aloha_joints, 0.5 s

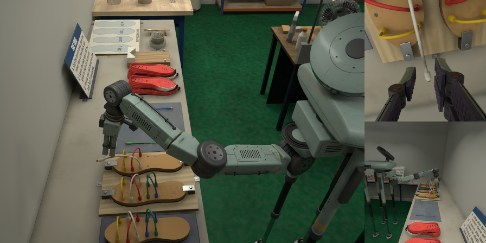R joints -19 104 74 58 -83 -104 -27, 892 -94 159, 21 6 -98, 18 98 10, 26. Torso joints 603. Base. Camera 736 752 1027, -9 -74 -66, -99 10 3
[-0.340, 1.819, 1.286, 1.005, -1.448, -1.815, -0.469, 0.21, 0.603, 0.000, 0.000, 0.000]

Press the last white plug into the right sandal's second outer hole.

[-0.271, 1.817, 1.294, 0.847, -1.434, -1.817, -0.561, 0.21, 0.603, 0.000, 0.000, 0.000]
